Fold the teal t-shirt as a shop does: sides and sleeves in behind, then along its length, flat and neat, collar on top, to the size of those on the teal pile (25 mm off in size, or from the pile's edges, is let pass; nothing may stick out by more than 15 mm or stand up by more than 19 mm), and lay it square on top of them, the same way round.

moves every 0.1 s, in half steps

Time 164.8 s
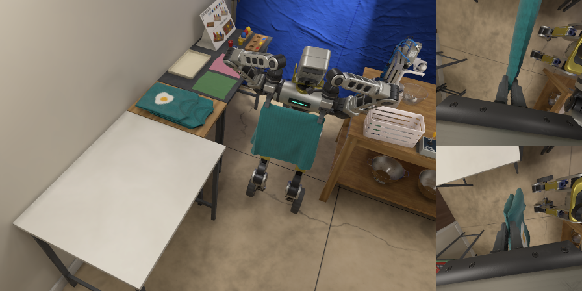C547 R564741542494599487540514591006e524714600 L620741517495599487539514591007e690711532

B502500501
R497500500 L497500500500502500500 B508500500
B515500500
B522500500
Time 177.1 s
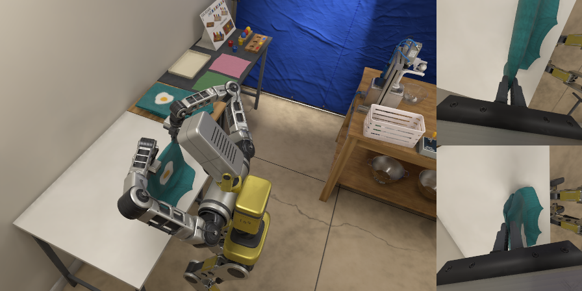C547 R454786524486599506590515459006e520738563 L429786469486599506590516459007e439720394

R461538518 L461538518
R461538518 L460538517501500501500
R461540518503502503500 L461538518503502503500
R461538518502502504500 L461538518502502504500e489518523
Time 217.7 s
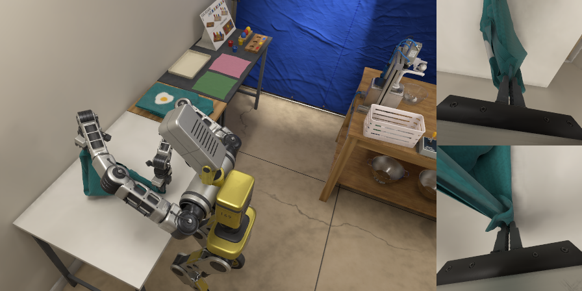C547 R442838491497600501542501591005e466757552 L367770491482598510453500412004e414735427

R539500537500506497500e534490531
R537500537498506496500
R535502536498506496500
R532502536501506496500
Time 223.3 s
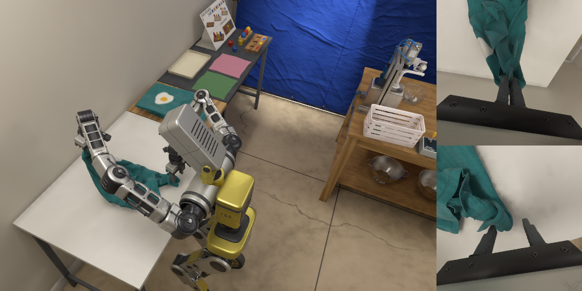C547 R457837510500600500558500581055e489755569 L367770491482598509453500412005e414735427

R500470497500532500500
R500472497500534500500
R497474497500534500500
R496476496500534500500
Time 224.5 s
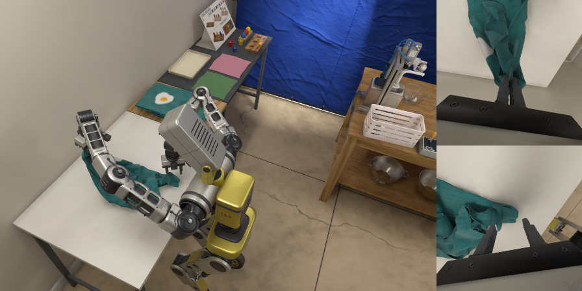C547 R454828507500600500598500517055e487750567 L367770491482598509453500412005e414734427

R490494488500534500500
R488494486500536500500
R487496488500536500500
R487498485500534500500e483490486
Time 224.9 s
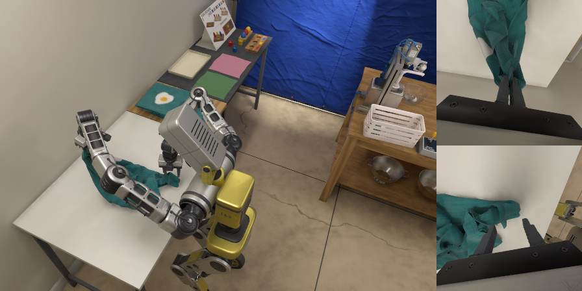C547 R451827504500600501600500491055e484749565 L367770491482598509453500412005e414734427

R487496485500534500500e483492486
R487496485500536500500e484492488
R487498485499536501500e486494489
R485498483499536501500e482494484
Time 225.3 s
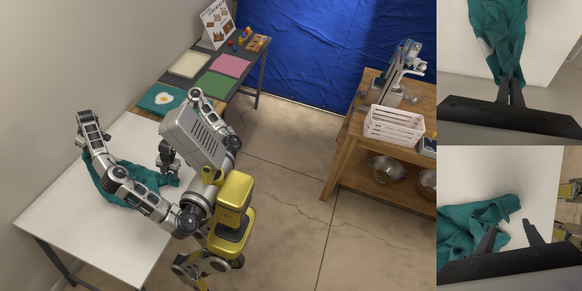C547 R449826501500600500594500466055e480747562 L367770491482598509453500412005e414735427

R484498485500536500500
R485498486500534500500
R487498485500534500500
R487498485500536500500
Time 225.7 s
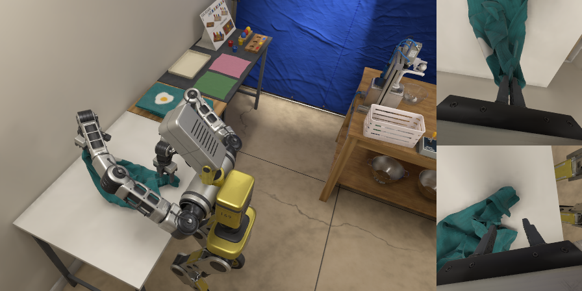C547 R446825497500600500582500442055e476746558 L367770491482598509453500412005e414735427

R487500485500536500500
R487500488500536500500
R487500488500534500500
R487502488500534500500
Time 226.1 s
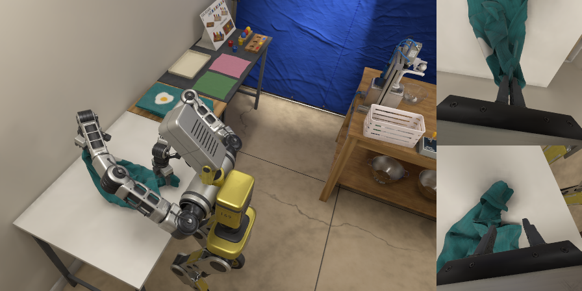C547 R443825495500600500564500423055e473746555 L367770491482598509453500412005e414735427

R487504488500536500500
R487504488500536500500e487492485
R487504488499536501500
R487506485499536501500
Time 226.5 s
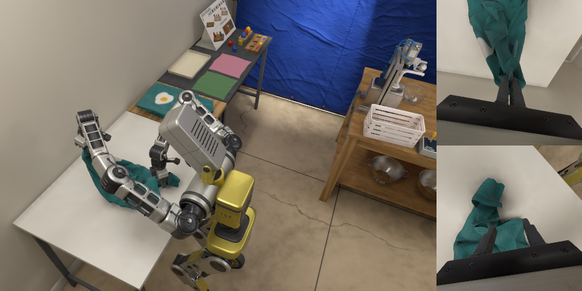C547 R440826492500600500541500409055e470745552 L367770491482598510453500412005e414734427

R488508486500536500500
R485508486500534500500
R485508486500534500500
R487510488500536500500
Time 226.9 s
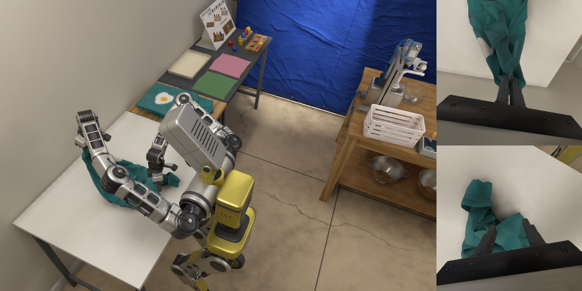C547 R437828489500600500516500401055e467746549 L367770491482598509453500412005e414734427

R487512488500536500500
R487512488500536500500
R487512488500536500500
R485514486500534500500
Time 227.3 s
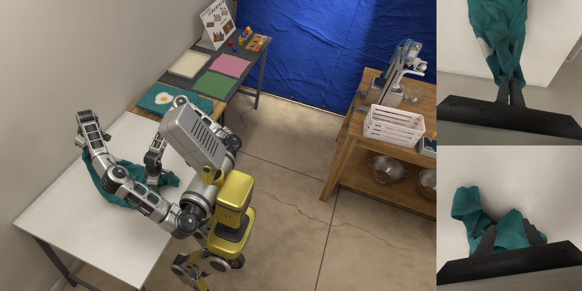C547 R434831486500600500489500401055e464747546 L367770491482598509453500412005e414734427

R485514486500534500500
R485514486501536501500e487498479
R487514488501536501500e487498479
R487512488500532500500e488502483
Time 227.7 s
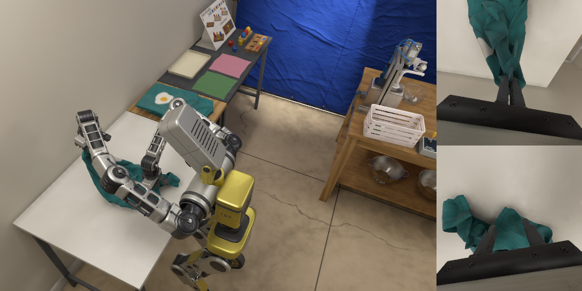C547 R431834483500600501464501407055e461747541 L367770491482598510453500412005e414734427

R491508492499520501500
hold
R500500500500502500500
hold
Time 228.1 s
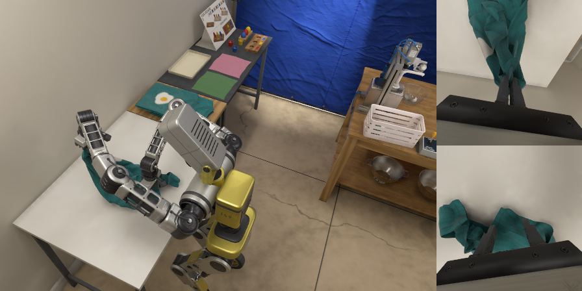C547 R430835483500600500458500409055e460748540 L367770491482598509453500412005e414734427

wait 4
R503500500
hold
hold
hold
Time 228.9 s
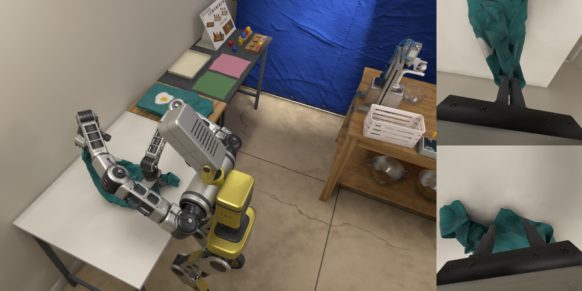C547 R431835483500600500458500409055e460748540 L367770491482598510453500412005e414734427

R499508501 L500500500500500500490
R499518501
R501528501
R500532503
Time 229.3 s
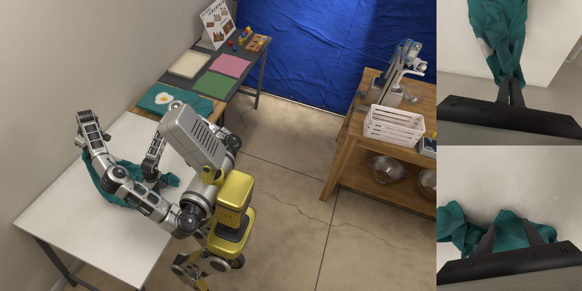C547 R431839483500600500458500409055e459749540 L367770491482598509453500412004e414734427

R500534503
R500534503
R500530503 L500498500
R499524501
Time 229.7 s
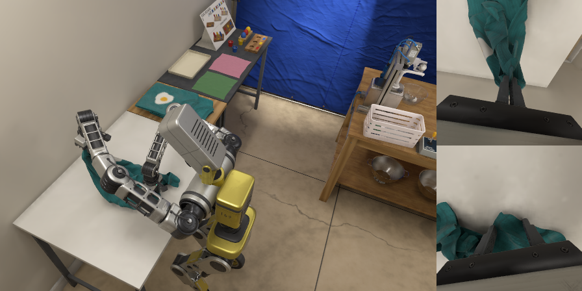C547 R431846484500600500458500409055e458754540 L367770491482598509453500412004e414734427

hold
R501506501
R501506501500498500492
hold
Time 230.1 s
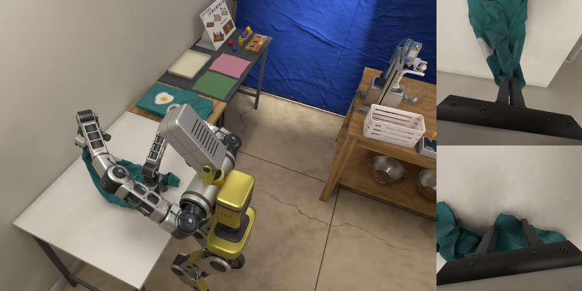C547 R430846484500600500458500409048e457754539 L367770491482598510453500412004e414734427

hold
hold
R500506500500500500493
hold
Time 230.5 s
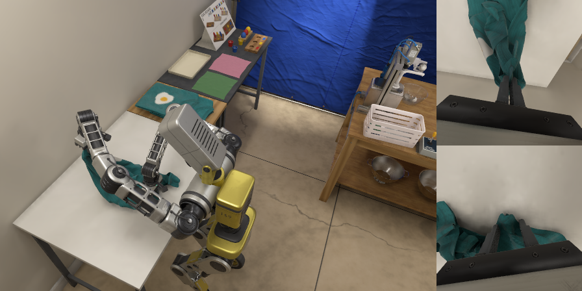C547 R430846484500600501459501409041e457754539 L367770491482598509453500412004e414734427

hold
hold
R501506501499500499492
hold
hold
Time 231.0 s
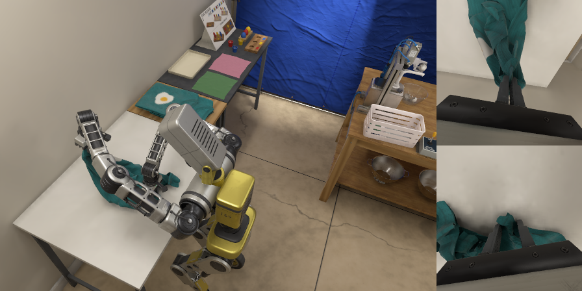C547 R430846484500600500459500409034e457754539 L367770491482598510453500412004e414734427

hold
R501506501500500500493
hold
hold
hold
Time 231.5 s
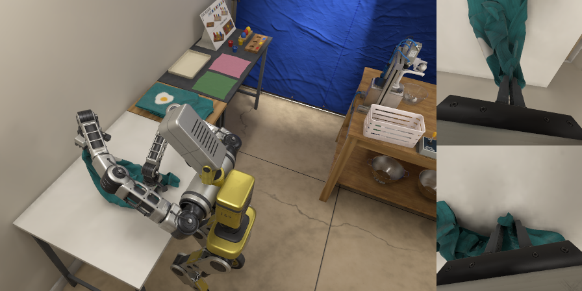C547 R430846484500600501459500409027e457754539 L367770491482598510453500412004e414734427

R500506500500502500492
hold
hold
hold
R501506501499498499491
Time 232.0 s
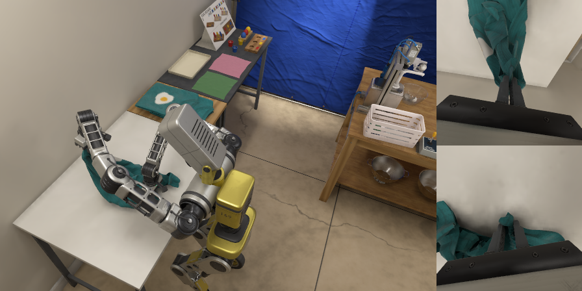C547 R430846484500600501458501409020e457754539 L367770491482598509453500412004e414734427

hold
R501506501500500500500
hold
R501506501500500500494
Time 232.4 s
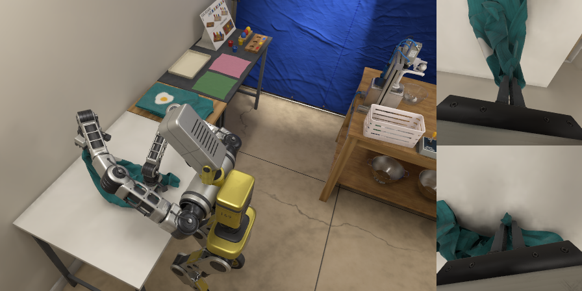C547 R430846484500600500458500409012e457754539 L367770491482598510453500412004e414734427

R501506501500500500494
hold
hold
hold
R501506501499500499490
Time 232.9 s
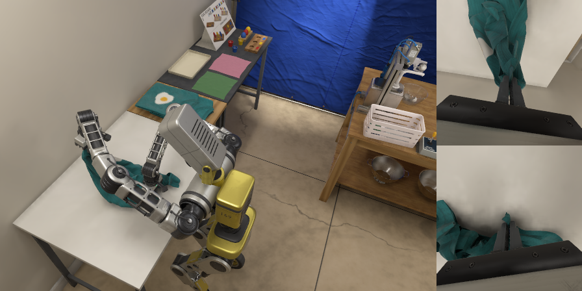C547 R430846484499600500458500409005e458754539 L367770491482598510453500412004e414734427

hold
hold
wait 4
R503498500501498499500 L498498496
R503490500501496499500 L497496492
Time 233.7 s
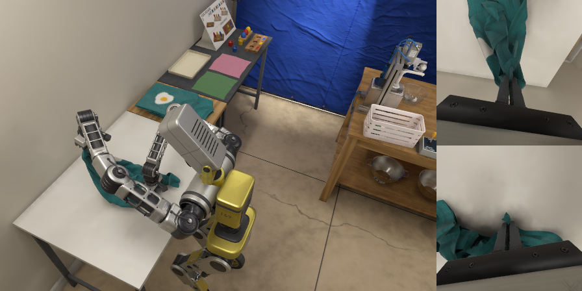C547 R431846484500600500459500409004e458754540 L367770491482598509453500412004e414734427

R503484500500494500500 L497494486500502500500
R501478501500492500500 L498494484
R501474501500492500500 L498494484
R504472501500492500500 L498494484499500499500
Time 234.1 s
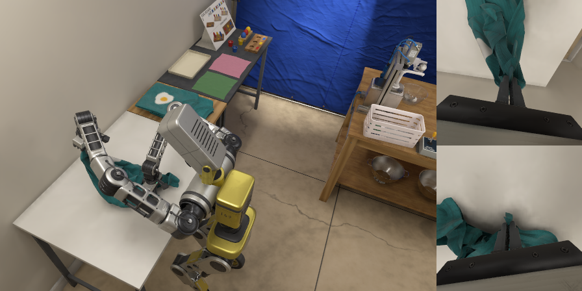C547 R431841484500600500464500407004e459752541 L367769488482598510452500412004e413734424

R504470504500492500500 L498492482
R504468507500490500500 L501492479497502500500
R506466505500490500500 L502492477
R507464507501490499500 L501490476499502499500
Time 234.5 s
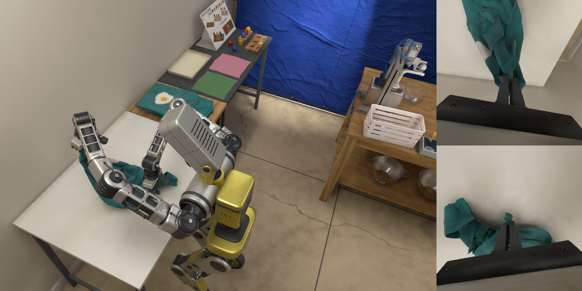C547 R432835485500600500470500405004e461748543 L367767484483598508451499413004e413732420

R506460508501488499500 L501490473
R506456511500488500500 L502490472499502499500
R507454512500488500500 L503490470
R507452512500488500500e523472513 L505490469499502499500
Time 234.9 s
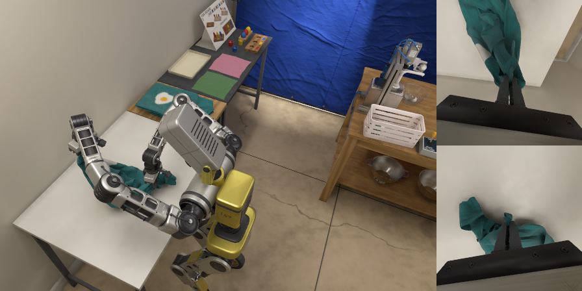C547 R433825487500600500478500402004e465744546 L367765478484598508450499413004e412731415

R509450514500484500500e527472515 L506490467499504499500
R510446518500480500500 L505488466499506499500
R514442526500474500500 L507486463497506497500
R515438536501470499500 L511486459497508497500
